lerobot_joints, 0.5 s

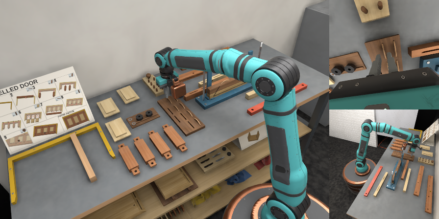R joints -22 13 94 0 73 -165, 726 274 63, 0 0 -100, 13 -99 0, 18. Base. Camera -309 616 915, 72 -22 -66, -35 -93 -8
{"j1.pos": -22.4, "j2.pos": 13.0, "j3.pos": 94.1, "j4.pos": 0.0, "j5.pos": 72.7, "j6.pos": -165.0, "grip.pos": 16, "forward.pos": 0.0, "left.pos": 0.0, "turn_left.pos": 0.0}

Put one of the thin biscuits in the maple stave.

{"j1.pos": -22.5, "j2.pos": 13.5, "j3.pos": 95.3, "j4.pos": -0.1, "j5.pos": 71.2, "j6.pos": -165.0, "grip.pos": 16, "forward.pos": 0.0, "left.pos": 0.0, "turn_left.pos": 0.0}
